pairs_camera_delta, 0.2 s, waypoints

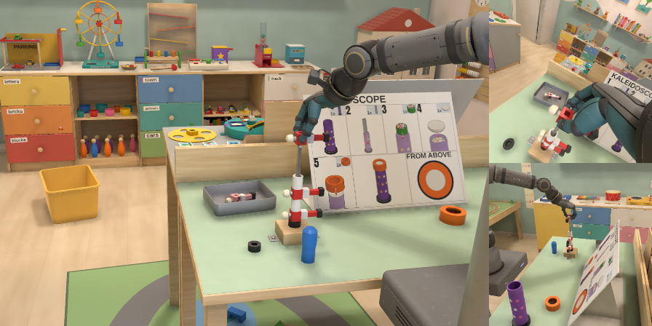R 117 -58 1095, -38 89 24, -19 -33 93, 16, tips 13 23 104, 18 51 105, 3 52 105. Base. Camera 547, 3 -94 -34

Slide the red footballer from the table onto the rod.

position x=+0 y=+9 z=+3 rotation rx=-0.1 ry=-0.2 rz=+0.1 grip=-14 thumb thumb_x=+1 thumb_y=+15 thumb_z=-5 index index_x=-1 index_y=-9 index_z=-3 middle middle_x=+1 middle_y=-5 middle_z=-2 | base forward=+1 left=-1 turn_left=+0.0
